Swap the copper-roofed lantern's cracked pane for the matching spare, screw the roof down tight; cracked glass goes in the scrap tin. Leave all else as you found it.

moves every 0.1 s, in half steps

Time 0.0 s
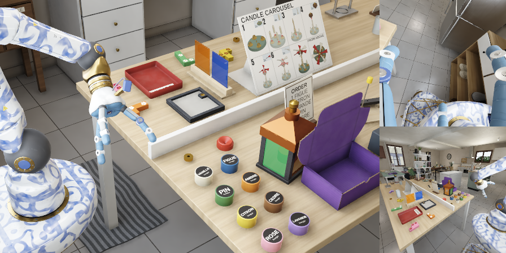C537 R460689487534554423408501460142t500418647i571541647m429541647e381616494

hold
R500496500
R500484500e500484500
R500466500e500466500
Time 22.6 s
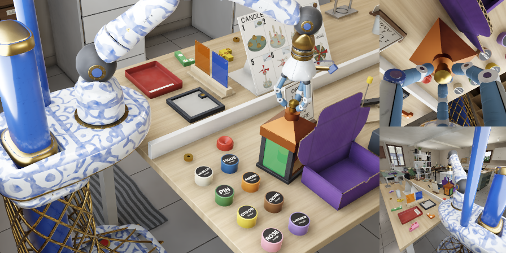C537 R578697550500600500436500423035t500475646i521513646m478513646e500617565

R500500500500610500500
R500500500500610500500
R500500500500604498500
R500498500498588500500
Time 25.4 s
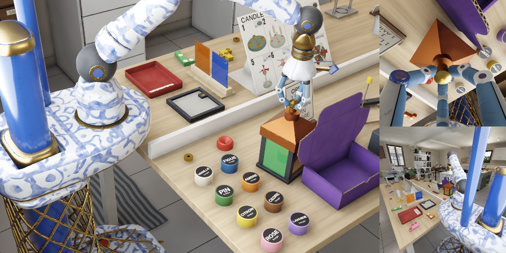C537 R578697550500600500449500414021t500482646i516509645m484510646e500617566

R498500500500390500500t500524486m530482478
R500500500500388502500
R500500500500390502500
R500500500500390500500
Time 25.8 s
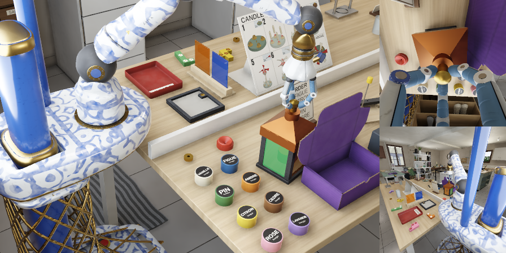C537 R578697550500600500527500404021t500482646i516509645m484510646e500616561

R498500500500390500500
R500500500500388502500
R500500500500390502500
R500500502500390500500
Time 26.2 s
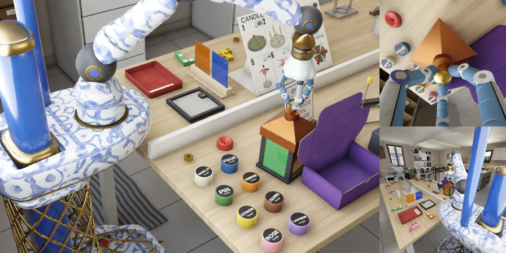C537 R578697550500600500588500453021t500482646i516509645m484510646e499615557

R500500502500390500500
R500500500500390502500
R500500502500390502500
R500500502500388500500
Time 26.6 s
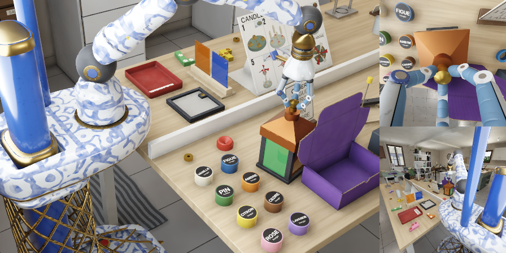C537 R578697550500600500595500532021t500482646i516509645m483509646e499615552

R500500502500390500500
R500500502500390500500
R502500502500390500500
R502500502500390500500
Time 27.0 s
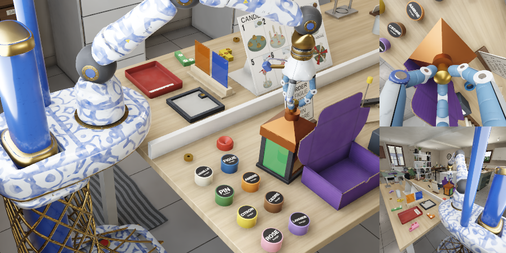C537 R578697550500600500542500591021t500481646i516509645m483509646e499615548

R500500502500388500500
R500500504500388500500
R502500504500390500500
R502500504500390500500
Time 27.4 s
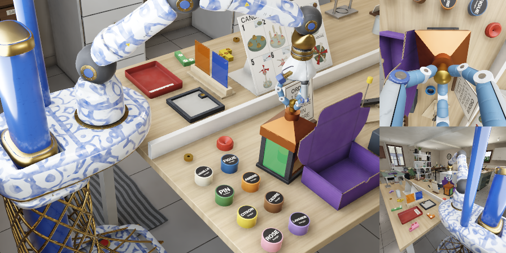C537 R578697550500600500462500593021t500481646i516509645m484509646e499616543

R500500504500390500500
R500502504500390500500e503510472
R500502504500390500500
R500500504500396500500
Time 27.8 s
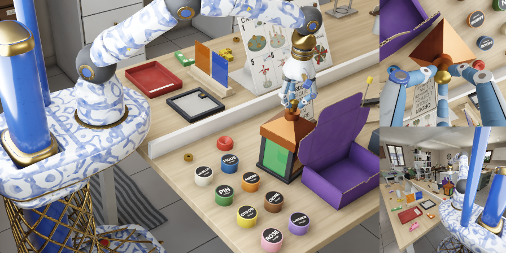C537 R578697549500600500407500537021t500481646i516509645m484509646e499618538

R499500506500412500500
R499502506500436500500
R499502506500466500500
Ri470485478
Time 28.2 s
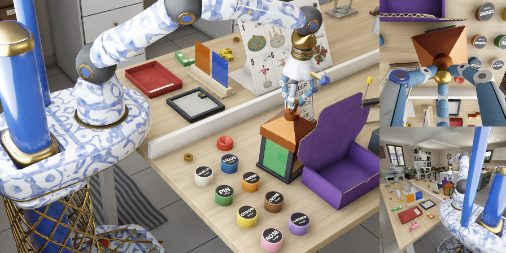C537 R578697549500600500401500489021t500481646i516509645m484510646e499619535

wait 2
Rt500515493i481490489m519488489
Rt500503499i496498499m504498499
Rt500499500i501500500m499500500
R500502504t500499500m499501500
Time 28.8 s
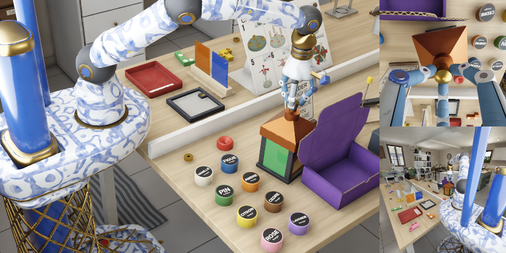C537 R578697550500600500401500489025t500479646i519510646m483510646e499619535

Rt500498499i500501499m498501499
Ri500501500m497501500
Rt500498499i500501499
Rt500499500
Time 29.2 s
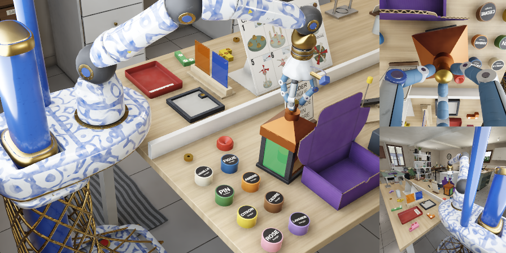C537 R578697550500600500401500489029t500477645i521511646m481511646e499620535

R500500500500510500500
R500500500500536500500
R500498500500566500500
R500498500502590500500
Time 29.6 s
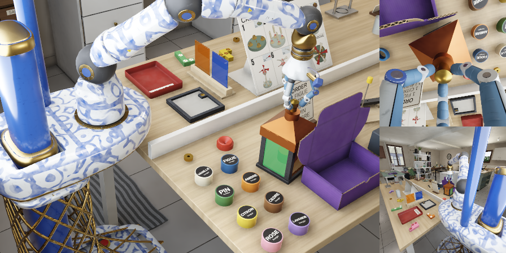C537 R578697550500600500403500523030t500477645i520511645m481511646e499619537

R500500500502602500500
R500500500500610500500
R500498500500610500500t500499500m499501500
R500498500500612500500
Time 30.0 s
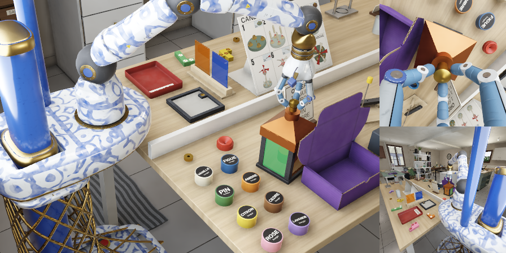C537 R578697550500600500448500586030t500477645i520511645m480512646e499617541

R498500498500612502500
R500500500500610502500i501500500
R500500500500608500500t500499501i501501501m499500500
R500500500500610500500
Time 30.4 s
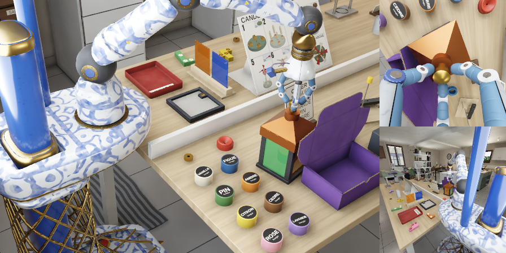C537 R578697550500600500527500596032t500476646i521512646m479512646e499616546

R498498500500610500500i501501501
R500498500500610500500
R500500500500610500500t500499500m499501500e501498514
R500500498500610500500
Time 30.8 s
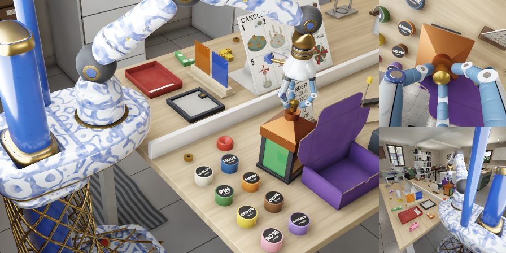C537 R578697550500600500588500547034t500475646i522512646m479513646e499615551

R500500498500610500500
R500500500500610500500
R500500500500610500500
R500500500500610500500
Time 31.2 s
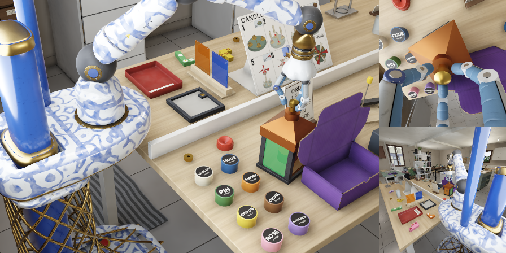C537 R578697550500600500595500468035t500474646i522512646m478513646e499615555

R500498500500610500500
R500498500500610498500
R498500500500610498500
R498500500500610500500
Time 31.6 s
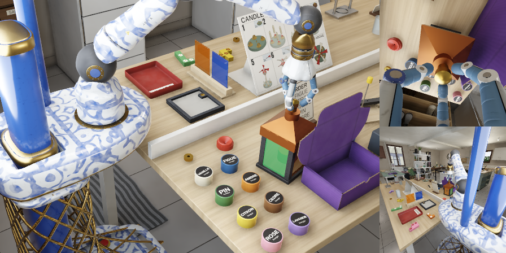C537 R577697550500600500542500409035t500474646i522512646m478513646e499615560

R500500500500610500500
R502500498500610500500
R500498498500610500500
R498498500500610500500
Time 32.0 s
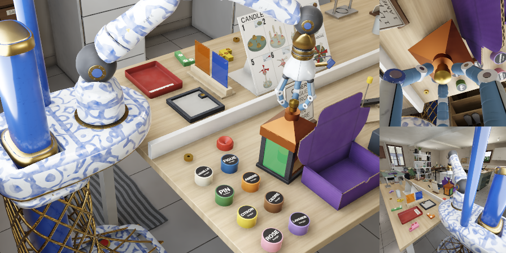C537 R578697550500600501462500407035t500474646i522512646m478513646e500617564

R498500500498610500500
R500500500498610500500
R502498500500610498500
R500498500500610498500
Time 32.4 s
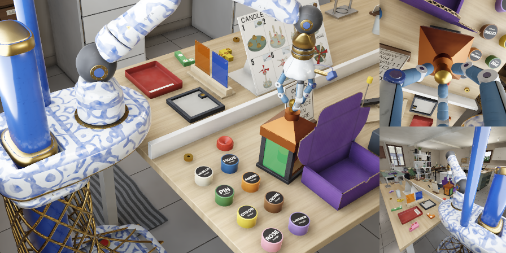C537 R578697550500600500407500463035t500474646i522512646m478513646e501618569

R498500500500604500500
R500500500500588500500
R500500498500564500500
R500500500500532500500
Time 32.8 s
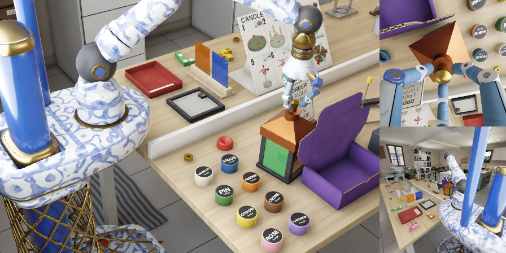C537 R578697550500600500402500520035t500474646i522512646m478513646e501620573

R500500500
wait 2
R500500500500500500500t500504500i497498500m503498500
Ri496498500
Rt500504500i496498500
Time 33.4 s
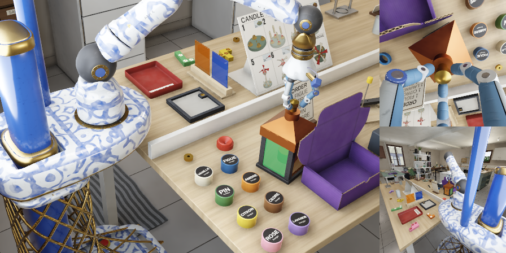C537 R578697550500600500402500521030t500477646i520511646m480512646e501620573

Rt500504500i496498500m503498500
Rt500504500i496498500m503498500
Rt500499500i500500499m503498500
Rt500507497i491494495m508495496
Rt500517491i479488487m520488488
Rt500522489i473485483m525486484
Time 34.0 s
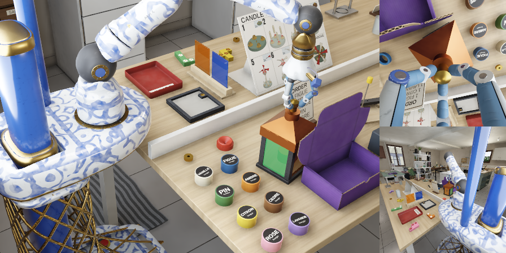C537 R578697550500600500402500521022t500481646i516509646m483510646e501620573

Rt500518491i477487486m521488487
R500498500500490500500
R498498500500464500500
R498498502500436500500i478487487
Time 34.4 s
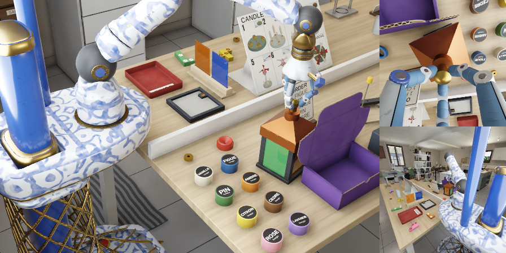C537 R578697550500600500400500503022t500481646i516509646m483510646e501620573

R500498500500412500500t500518491i477487486m523487486
R500498502500396500500t500521489i474485483m526486483
R498498500500388500500t500523487i471483480m528484480
R498498502500388502500t500524486i470482478m529483479
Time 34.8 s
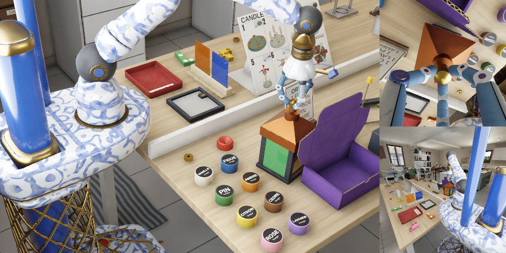C537 R578697550500600500425500433021t500482646i516509646m483509645e500618569

R498498502500390502500i470483478
R498498500500390500500
R498498500500390500500
R498498500500390500500
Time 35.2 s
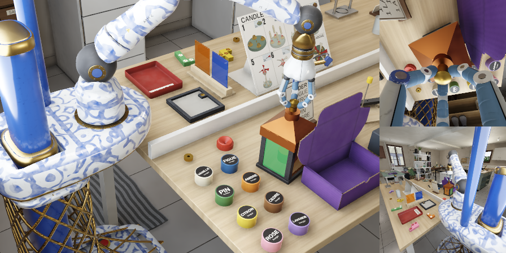C537 R578697550500600500497500400021t500482645i516509646m483510645e500616564

R498498500500390502500
R498498500500390502500
R498500500500390500500
R498500500500390500500
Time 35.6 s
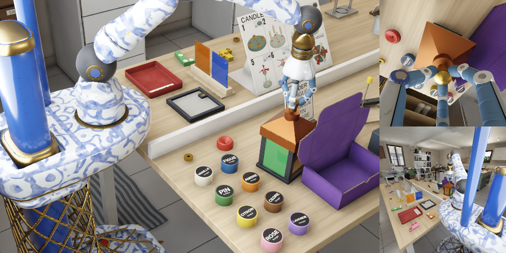C537 R578697550500600500571500429021t500482645i516509646m483510645e499615560

R500500500500390502500
R500500500500390502500e499500470
R500500500500390500500
R500500500500390500500i471482479m530484479
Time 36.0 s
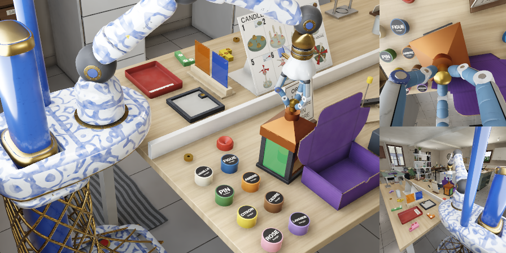C537 R578697550500600500600500503021t500482645i515509645m483509645e499615554

R500500500500390500500
R500500500500390500500
R500500502500390500500
R502500502500390502500
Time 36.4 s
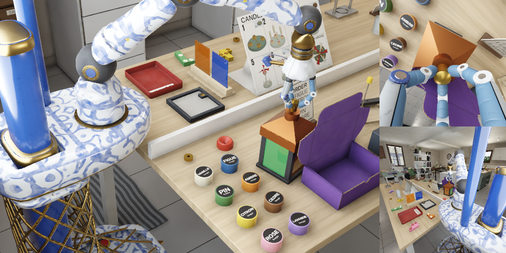C537 R577697550500600500567500574021t500482645i515509645m483510645e498615549

R502500502500388502500
R502500502500390500500
R502500502500390500500
R502500504500390500500
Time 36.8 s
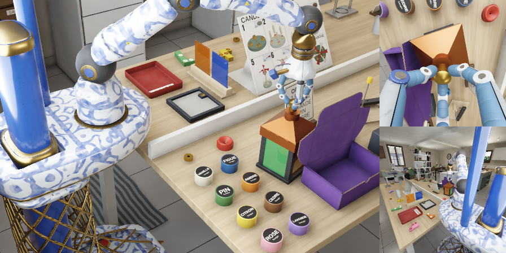C537 R577697550500600500493500600021t500482645i516509646m483509645e499616545

R502500504500390500500
R500500504500388500500
R500500504500388500500
R500500504502390500500
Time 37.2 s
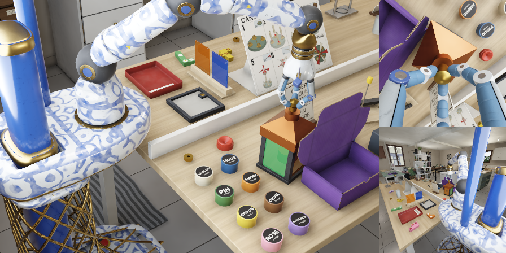C537 R578697549500600500422500562021t500482645i516509646m484510645e499617541

R499500506502390500500
R499500506500396500500
R499500506500412498500
R499500506500436500500
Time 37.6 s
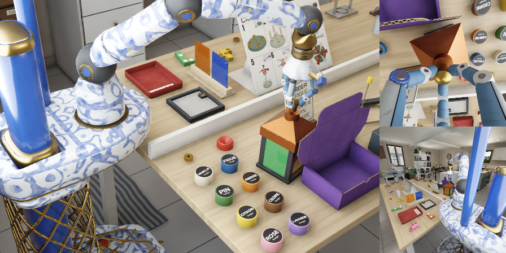C537 R578697549500600500400500498021t500482645i516509646m484510645e499619536

R499500506500466500500
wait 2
Rt500520489i473486482m525485482
Rt500509496i488494494m511493494
Rt500499500i500500501m500500501
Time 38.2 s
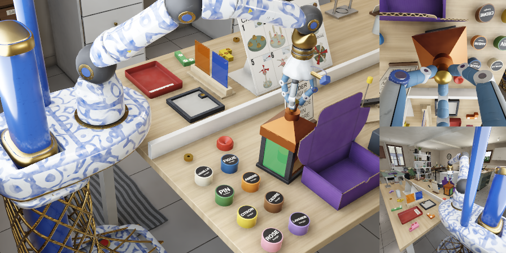C537 R578697549500600499401500489022t500481646i517509646m484510645e499619536

Rt500499500i501500500m499501500
R500502504t500499500i501500500m499501500
Rt500499499i500501499m498501499
Rt500498500i500501499m497501500
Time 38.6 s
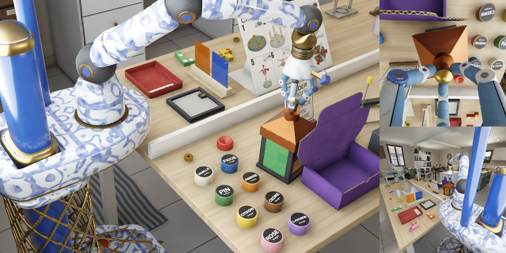C537 R578697550500600500401500489027t500479645i521510647m482511645e499619536

Rt500498500m498501500
R500500502502502500500t500499500
R500500500502522500500
R500500500500550500500i498500499
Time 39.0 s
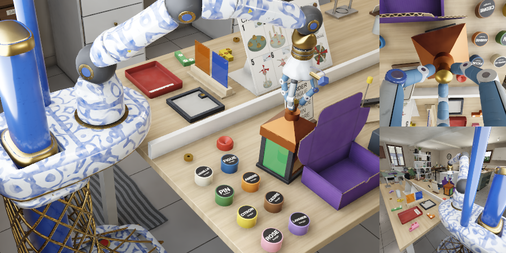C537 R578697550500600500400500500030t500478645i521511646m481512646e499619536

R500500500500578500500
R498498500500596500500i499500500e499494514
R498498500500604500500
R500500500500606500500
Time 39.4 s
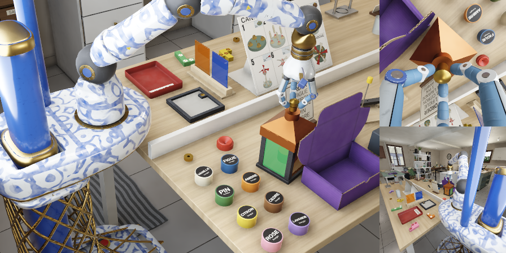C537 R578697550500600500424500565030t500477646i520511646m481512646e499618539

R500500500500604500500
R500498500500606500500
R500498500500606500500
R500500500500606500500
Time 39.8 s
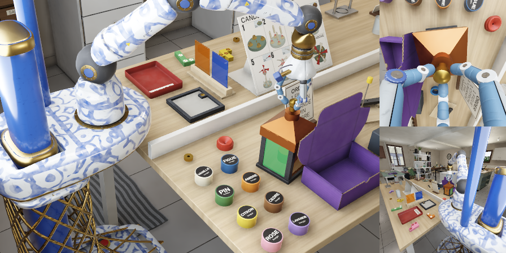C537 R578697550500600500491500600030t500477646i520511646m481512646e499616544

R500500500500606500500t500501500
R500498500500606500500
R500498500502606500500
R500500500502606500500
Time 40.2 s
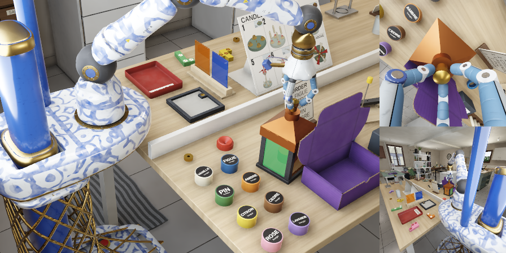C537 R578697550500600500564500576029t500477646i520511646m481512646e499615549

R500500500500606500500
R500500500500606500500
R500500500500606500500
R500500498500606500500
